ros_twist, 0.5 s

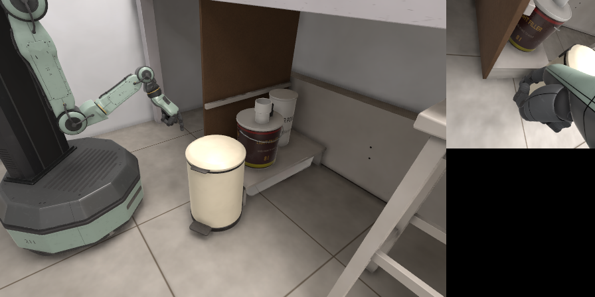R 367 267 354, -25 -3 -97, 97 5 -25, 0, tips 41 93 114, 37 132 146, 7 48 77, -13 45 71. Camera 830 -771 959, -14 82 -55, 98 18 1

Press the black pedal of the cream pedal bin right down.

twist: {linear: {x: 0.052, y: -0.204, z: -0.113}, angular: {x: -0.06, y: 0.31, z: -0.03}}
gripper: {position: 0.000}
thumb: {thumb_x: 0.000, thumb_y: 0.000, thumb_z: 0.000}
index: {index_x: 0.000, index_y: 0.000, index_z: 0.000}
middle: {middle_x: 0.000, middle_y: 0.000, middle_z: 0.000}
ring: {ring_x: 0.000, ring_y: 0.000, ring_z: 0.000}
